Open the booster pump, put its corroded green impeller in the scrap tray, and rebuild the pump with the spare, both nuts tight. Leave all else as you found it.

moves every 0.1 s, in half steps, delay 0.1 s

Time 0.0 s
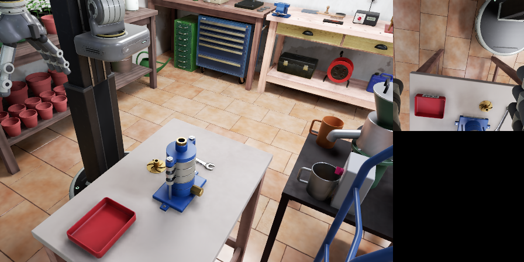C536 R386587436500600500542500591153t500408676i530590678m500590678r470590678e439479511

hold
Ri500503499r500503499
Ri500513494r500513494
Ri500520490r500520490
Ri500528482r500528482
Ri500522485r500522485
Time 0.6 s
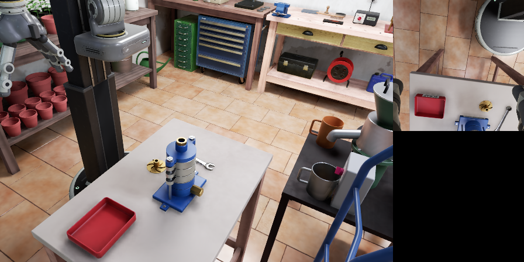C536 R386587436500600500542500591153t500408676i530605671m500590678r470605671e439479511

Ri500515489r500515489
Ri500507494r500507494
hold
Rt500501500i500501499m500499500r500501499
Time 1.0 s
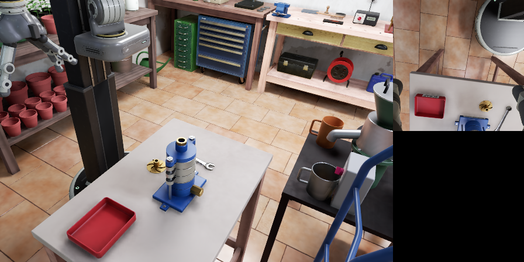C536 R386587436500600500542500591153t500407676i530623659m500590678r470623659e439479511

R506500500500504500500t500509500m500491500
R516502500500512500500t500512500m500488500
R532504498500522500500t500511500m500489500
R546506498500530500500t500509499m500490499
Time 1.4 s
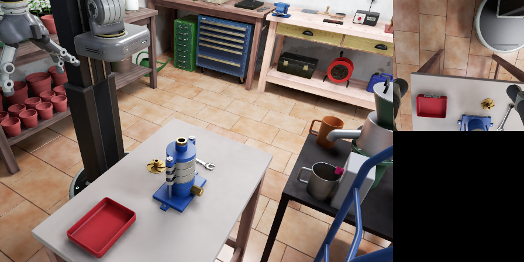C536 R388587436500600500547500588140t500417677i530622659m500580679r470622659e440480511

R552508498500536500500t500508499m500489499e568532496
R552506496500538500500t500507500m500489500e590552488
R554506496500536500500t500506500m500488500e594564488
R552508496500536500500t500507500m500488500e590570490
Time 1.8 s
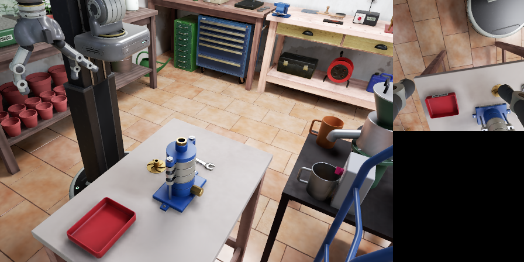C536 R400588436500600500570500572119t500426676i530623659m500567678r470623659e454487510

R552508498500536500500t500508500m500488500e586576490
R552506496500536500500t500508500m500488500e582582490
R552506496500536500500t500509500m500488499e574588490
R552508496500536498500t500509500m500488494e566594492
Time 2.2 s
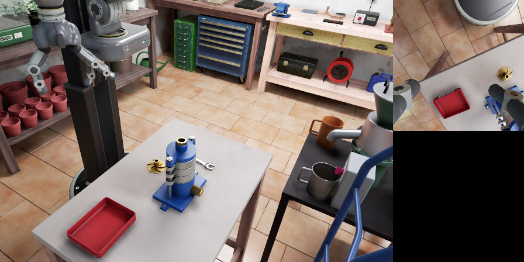C536 R411589435499600500587501549096t500433676i530623659m500553678r470623659e474503509

R550508496500534498500t500509499m500488488e558592494
R548506496500532500500t500510500m500487484e550592494
R546506496502532498500t500510500m500489488e544606488
R546508498502534498500t500510499m500489493e536618484
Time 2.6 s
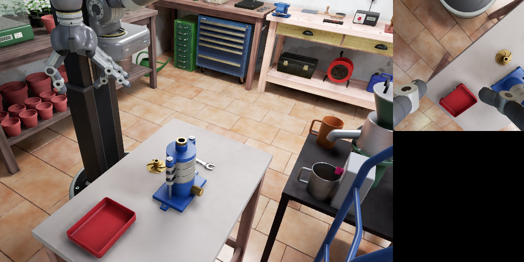C536 R422591434499600500597501525069t500443676i530623659m500536664r470623659e488524508

R546508498500534498500t500511493m500490498e528622486
R550508498500534498500t500512487m500489499e518622486
R550508498502536498500t500512484m500495500e506610484
R550508496502536498500t500512487m500495500e502592490
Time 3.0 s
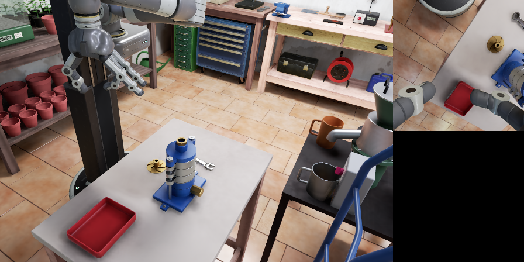C536 R434592433499600499600501499042t500458668i530623659m500523660r470623659e494552505

R550508496500536498500t500509493e498576496
R548506496500536498500t500507497m500498500e496562498
R532504498502526498500t500506500e498532500
R512502500502512498500t500505501
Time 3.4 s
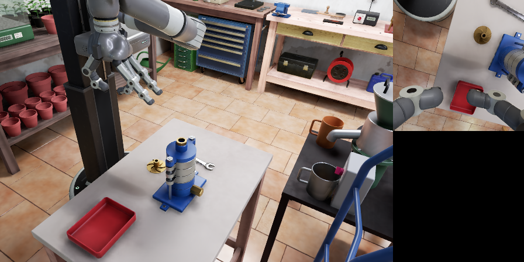C536 R445594432499600499596501472029t500469657i530623659m500521660r470623659e494570504

Rt500506501
Rt500505500
Rt500501500m500499500
R498500500t500501500m500499500
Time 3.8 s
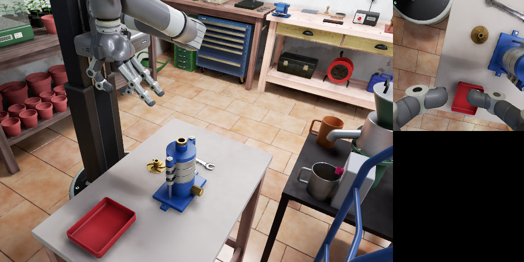C536 R445594432500600500595500469023t500475658i530623659m500521660r470623659e494571505

R498502500502496500500t500501499m500497499
R496506500506490500500t500501500m500501500
R494512500510484500500t500503500i500503497m500501500r500503497
R494516500514476502500t500502500
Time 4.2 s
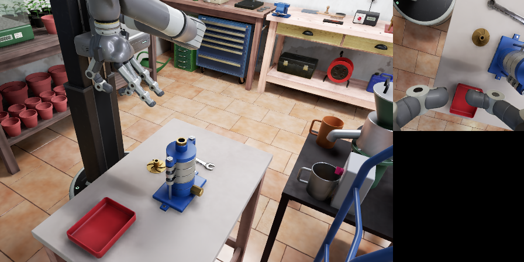C536 R445595433500600503597501474021t500475658i530623659m500519660r470623659e494570504

R494520500516466502500e498468494
R496524498518458500500e498458494
R498526494520450498500e494452490
R500528488520442496500e492448490
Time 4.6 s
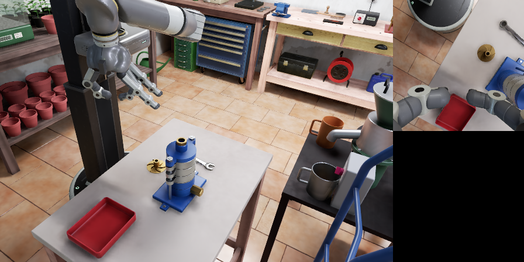C536 R443600433497599516600502502020t500477658i530622659m500520660r470622659e494563502

R508528482518436494500e490450488
R516526476514432492500e490448492
R526526468510428490500e490442498
R540524460506426486500e486442496
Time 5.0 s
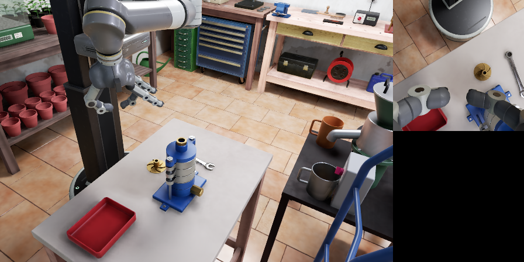C536 R446606428492596526586493550020t500477658i530622659m500520660r470622659e491551500

R552518454502424484500e486444498
R562514448496426484500e484444498
R572508446490430484500e486446504
R580498448488434482500e486450506
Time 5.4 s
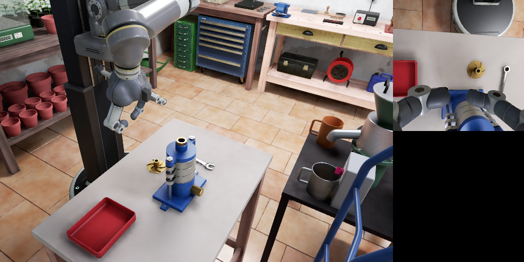C536 R458610417489597522544485589020t500477658i530622659m500520660r470622659e487538498

R584490452486440482500e486454506
R582486456484448484500e488460508
R574482462484456486500e490466510
R564480470484466488500e492470508
